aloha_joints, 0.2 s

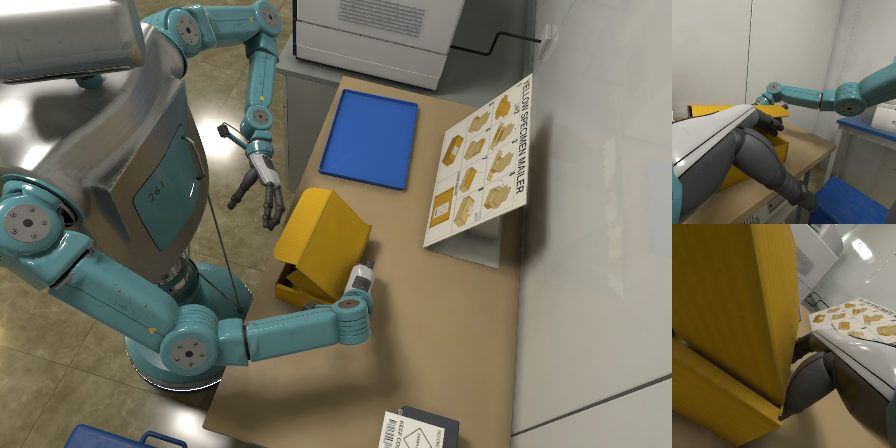R joints 55 10 -45 55 81 -68 -62, 540 -14 876, -4 20 -98, 13 97 19, 88, tips 15 -5 125, 21 99 125, 4 99 125. L joints 36 67 -80 139 -28 -11 126, 273 46 984, -16 -83 -54, -89 36 -29, 96, tips 15 12 123, 21 -106 124, 4 -106 125. Torso joints 347. Base. Camera 546 -470 1843, -8 54 -84, 96 26 7
[0.628, 1.163, -1.399, 2.429, -0.492, -0.192, 2.196, 1.00, 0.015, 0.012, 0.123, 0.021, -0.106, 0.124, 0.004, -0.106, 0.125, 0.958, 0.173, -0.784, 0.965, 1.419, -1.178, -1.083, 0.92, 0.015, -0.005, 0.125, 0.021, 0.099, 0.125, 0.004, 0.099, 0.125, 0.347, 0.000, 0.000, 0.000]

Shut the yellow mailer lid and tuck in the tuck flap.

[0.968, 1.142, -1.649, 2.501, -0.338, -0.349, 1.945, 1.00, 0.015, 0.011, 0.123, 0.021, -0.105, 0.125, 0.004, -0.106, 0.125, 0.958, 0.173, -0.784, 0.964, 1.420, -1.178, -1.084, 0.92, 0.015, -0.005, 0.125, 0.021, 0.098, 0.125, 0.004, 0.099, 0.125, 0.347, 0.000, 0.000, 0.000]
